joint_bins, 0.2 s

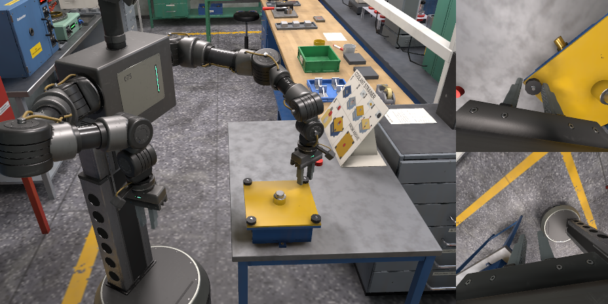R joints 114 54 -116 137 -76 4 71, 379 -337 1072, 0 0 -100, -99 -16 0, 23. L joints 89 9 -111 51 -72 12 -71, 652 185 962, 0 0 -100, -41 -91 0, 39. Torso joints 842. Base. Camera 968 -945 1814, -41 74 -54, 88 47 -3

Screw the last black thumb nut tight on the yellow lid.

127 128 128 128 128 126 127 54 126 128 133 127 125 123 217 90 130 128 128 128
